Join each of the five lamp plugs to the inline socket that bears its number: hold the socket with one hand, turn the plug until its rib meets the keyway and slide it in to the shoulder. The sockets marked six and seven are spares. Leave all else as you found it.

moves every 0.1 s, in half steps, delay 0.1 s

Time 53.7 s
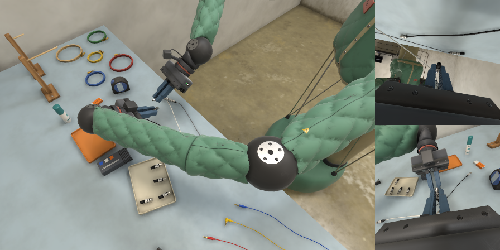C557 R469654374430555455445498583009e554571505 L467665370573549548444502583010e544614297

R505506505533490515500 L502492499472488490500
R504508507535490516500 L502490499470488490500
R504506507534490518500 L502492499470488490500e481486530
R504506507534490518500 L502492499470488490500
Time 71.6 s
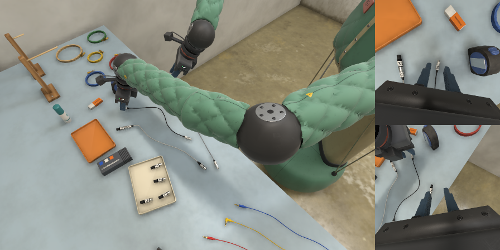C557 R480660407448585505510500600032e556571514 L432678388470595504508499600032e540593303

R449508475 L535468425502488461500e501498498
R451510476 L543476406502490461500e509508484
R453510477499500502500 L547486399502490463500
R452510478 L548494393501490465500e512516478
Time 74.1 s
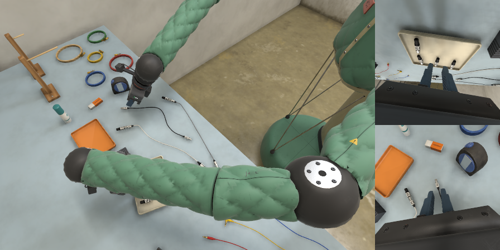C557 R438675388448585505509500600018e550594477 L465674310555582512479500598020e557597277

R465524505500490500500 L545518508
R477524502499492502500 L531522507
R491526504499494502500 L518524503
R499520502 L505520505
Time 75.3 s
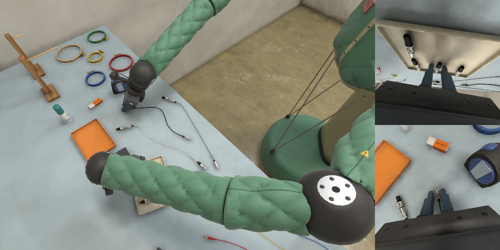C557 R431685389447585501502500600018e551603472 L473683311556582512479500598020e561600272

hold
hold
hold
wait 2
R503476503499498502500 L503470503501498498500
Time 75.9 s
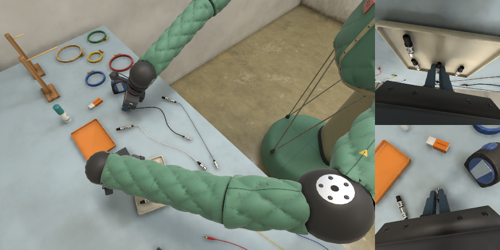C557 R431685389448585501502500600009e551603472 L473683312556582512479500598010e560600273

R506454502499494504500 L502444509502494494500
R514436502497486512500 L496426536506488487500e472492534
R527438499495478517500 L492430568510482480500e454500554
R542446499493474519500 L486446596510480478500e442508569
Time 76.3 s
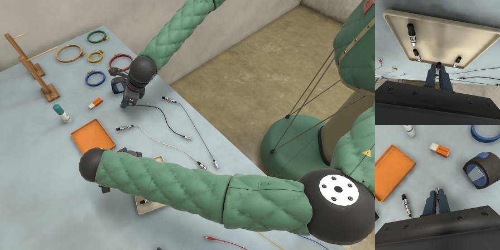C557 R431678389444583498497500600009e550598477 L472675314559579516475499597010e560598273

R554458498493474519500 L483464605508482479500
R566466495493474519500 L480476609507484483500
R575472492495472519500 L483484607506486485500
R586480489495472519500e506494560 L484490610506486485500e445532580
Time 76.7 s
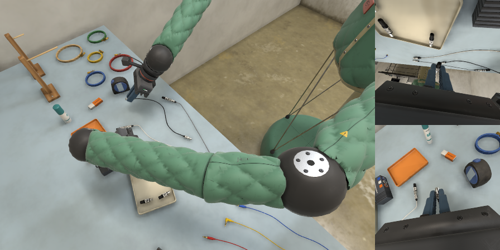C557 R441669388435574484479503598009e551589494 L469667334566569528463498593010e552598283

R590484490493472519500e507502558 L484490610506486485500e446530583
R592488490492472521500e509518558 L484492612508486486500e449530586
R587490493493474519500e509534557 L482494609508486488500e454532585
R574490494495478517500e508536546 L484492595505486489500e458530578
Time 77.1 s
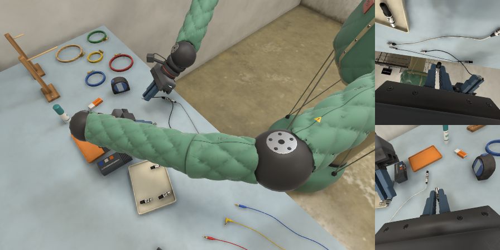C557 R459666386430563468460502592009e553587509 L465666357570560538454499589010e544602295

R557492495496482513500e507532533 L489492578505488489500e466528570
R543496495497486510500e503528518 L493494556505492491500
R528492497496490507500e502520509 L496494538504494495500
R517494498496494505500e501516504 L500494523501496496500
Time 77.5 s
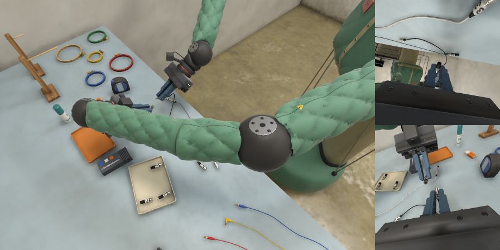C557 R471665384429555457448500586009e555592519 L462665373572553545447500585010e539604304

R510494501499496504500e496512499 L501492513
Re498512493
hold
hold
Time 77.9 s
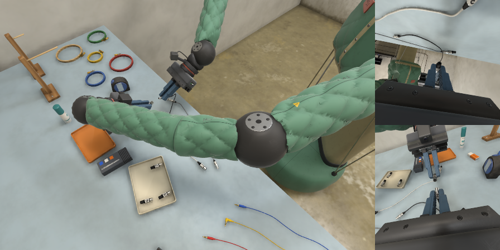C557 R473664384429553454445500584009e556593521 L462664377572552546446500584010e539605306

L502496501
hold
L503496503
R503496503
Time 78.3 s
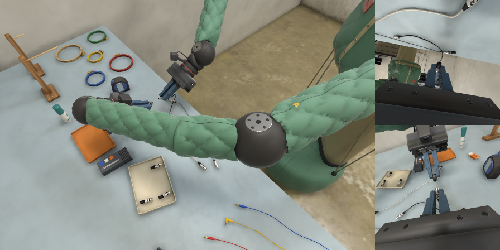C557 R473665384429553454445500584009e556593521 L461665376572552547445500584010e538605306

L505494504
L512480510
L518466517
L523458523
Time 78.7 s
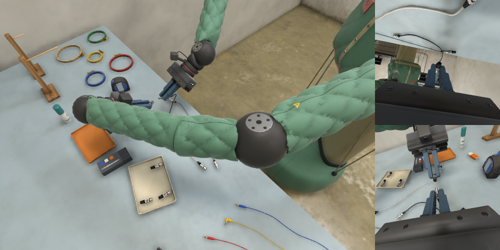C557 R473665384429553454445500584009e556593521 L462663377572552547445500584010e539605306

L525458523
L519466520
R502498501 L513474514
L508484508
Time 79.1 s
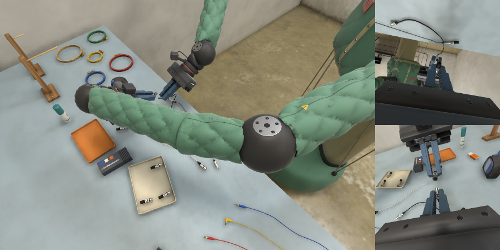C557 R473664384429553454445500584009e556593521 L466656381572552546446500584010e540601302

L507488504
hold
hold
hold
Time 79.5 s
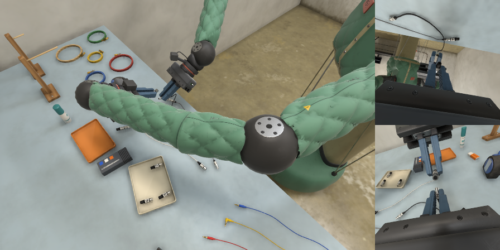C557 R473665384429553454445500584009e556593521 L467654382572552547445500584010e541601301

L492516492
L481536480e479526546
L476550473
R500494500 L478544475
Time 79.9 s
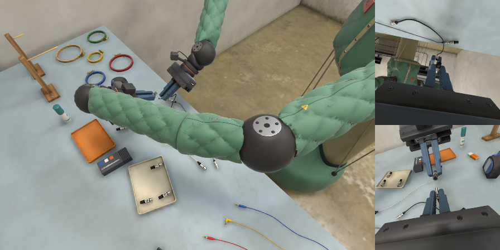C557 R473664384429553454445500584009e556593521 L465658380572552547445500584010e540602303

R491480495 L488530484
R477464492
R470454490e493468467 L504496499
R472454488e493466465
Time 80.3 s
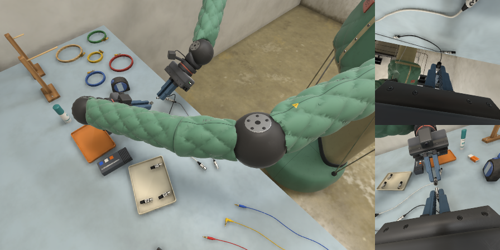C557 R470662383429553454445500584009e556591519 L461665377572551547445500584010e539605306

R478462490
R483472493
R490484499
R496490501
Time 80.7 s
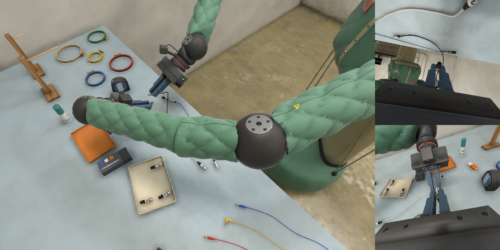C557 R465654381429553454445500584009e555584516 L462664376572552547446500584010e539606306

hold
hold
R504496501
hold
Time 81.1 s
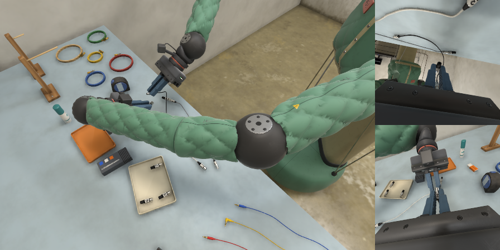C557 R464654381429553454445500584009e555584515 L462664376572552547445500584010e539606306

L503496503
R504498507508498502500 L502496507494496498500
R505502514517494507500 L504494509487492496500
R507504519526490511500e499462475 L505492512479488494500
R510508524531490515500e498462470 L506492514475486493500
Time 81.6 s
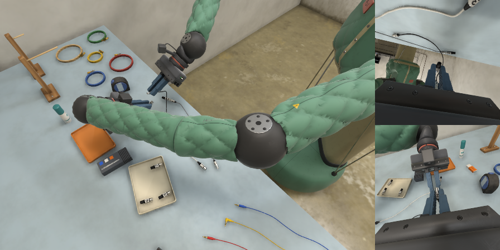C557 R464654382429554455444494583009e555581515 L461664377571553546443504582010e539605306

R508506523533490515500e499458466 L507492519473486493500
R508508523533490515500e499464466 L507492519473486493500
R508506523533488515500e501462467 L505492518473486493500
R510508525533488515500e501466467 L505492518473486493500e484488537
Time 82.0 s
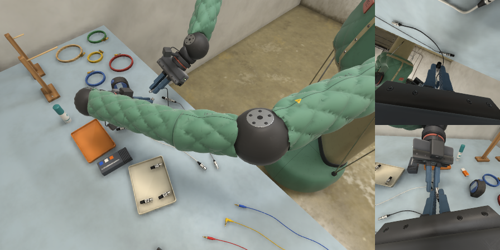C557 R465656386426556462440470574009e556571511 L462664380570557543436522574010e538601306

R508508525533488515500e500466463 L507492521471486492500
R508506525533490515500e500470463 L507490519471486492500
R508506523536490514500 L507490519471486492500
R510506524536490514500 L505492518473486493500
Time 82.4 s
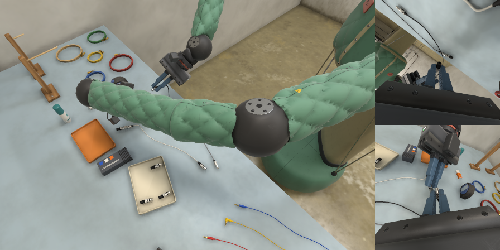C557 R466658391423556469439448559009e557562507 L463663384569561538431539561010e537596309

R508506523533490515500e498496477 L505490520473486493500
R508506525531490515500e494516490 L505492518473486493500
R507506521527490514500e494516490 L506492516477488494500
R506504516522492510500 L505492514481490495500
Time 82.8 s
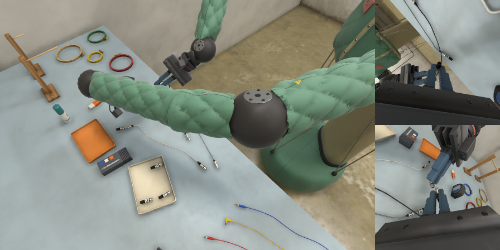C557 R468660395419554476441430540009e557558503 L464662387569564533429554545010e536592312

R506502510517494507500 L506494510485492496500
R504498507511496505500 L505496505490494497500
R505498505507498504500 L503494503
L503496503498498499500
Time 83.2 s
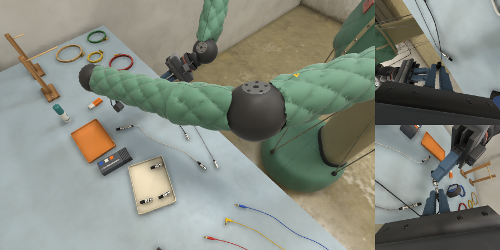C557 R468661398417552479444422527009e558556501 L464661389569566530428560534010e535590314

R503498503502500501500 L503496503498500499500
L503496503
hold
hold
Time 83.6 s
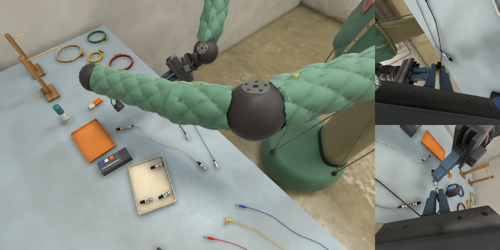C557 R468661398417552480444421525009e558555501 L464661390569566529428561533010e535590314

R502496501
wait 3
R501498498499502502500
R499498496499504502500
R500498494
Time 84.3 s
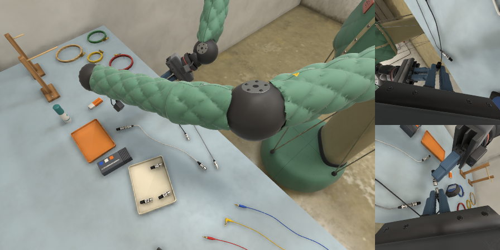C557 R468661398417552480445421526009e558556501 L464661390569566529428561533010e535590314

R499496496
R501496498
R501496498
R499496496
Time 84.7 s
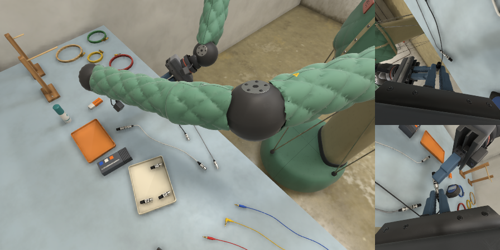C557 R468662396416552481445421527009e557556499 L464661390569566529428561533010e535590314

R500496494
R498496493
R498496493
hold
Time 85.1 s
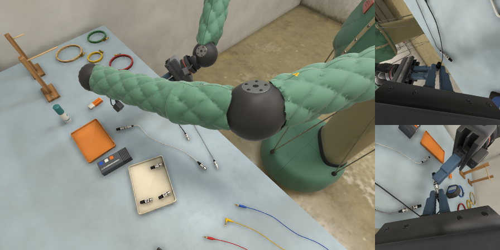C557 R467662396416552482445421527009e557557498 L464661389569566529428561533010e535590314

hold
hold
R500496494
R498496491498498499500
R496496491495498495500e494512484
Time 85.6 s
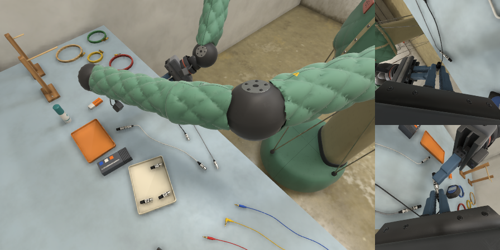C557 R467662395416552482445421527009e557557498 L464661389569566529428561533010e535590314

R498496491492498490500
R498496491493498488500
R498498491492498490500
R497496489497498497500
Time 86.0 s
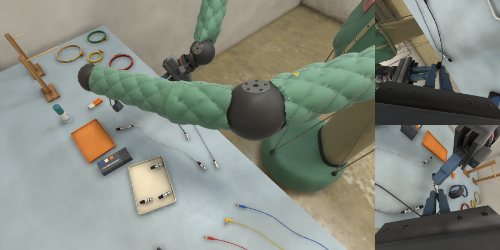C557 R467661395421557480439426529009e557555498 L464661389569566529428561533010e535590314

R497496487500498506500
R496496484
R496498484
hold
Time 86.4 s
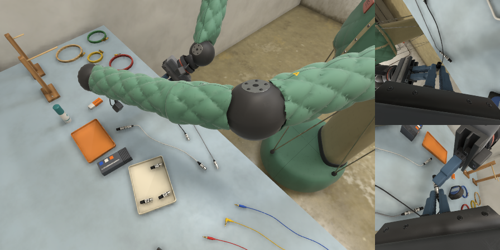C557 R466661393420556481441425529009e557556497 L464661389569566529428561533010e535590314

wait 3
R498496491
R501496496
R503496503
R506496508
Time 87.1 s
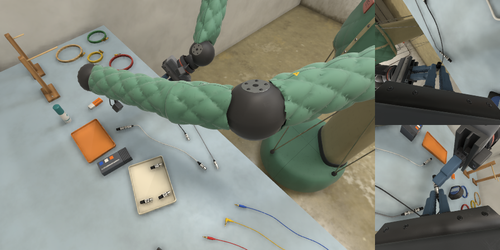C557 R466661394420556480441425529009e557556497 L464661389569566529428561533010e535590314

R508498510e498510501
R508498508e497508495
R505496505e495514495
hold
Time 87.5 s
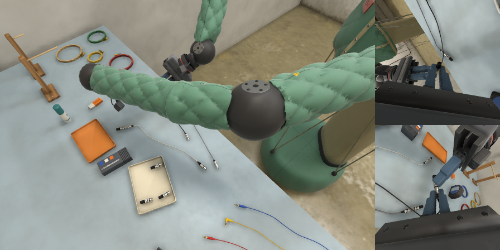C557 R467661395420556479441425529009e557555499 L464661390569566529428561533010e535590314

hold
R501496502
R502496501 L502496499500500500515
hold
R502496501 L502496501
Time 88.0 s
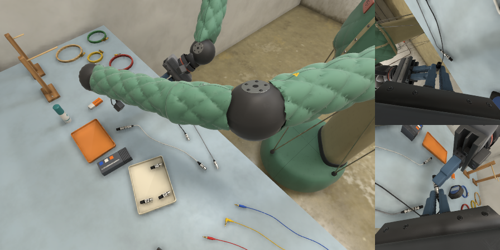C557 R467661395420556479440425529009e557556499 L464661390569566530428561533017e535590314

hold
hold
hold
L485480494
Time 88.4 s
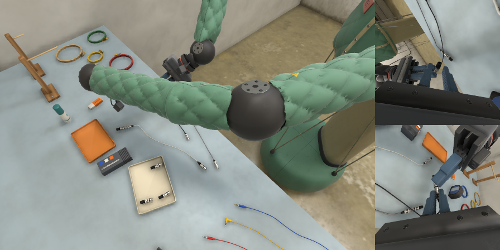C557 R467661395420556479440425529009e557556499 L464661390570565530428561533025e535590314

L469464483501502502500
L467458468508512510500
R502498501500502500500 L478466452514522516500e495500517
R496500499495508496500 L491480427517526519500e502500494
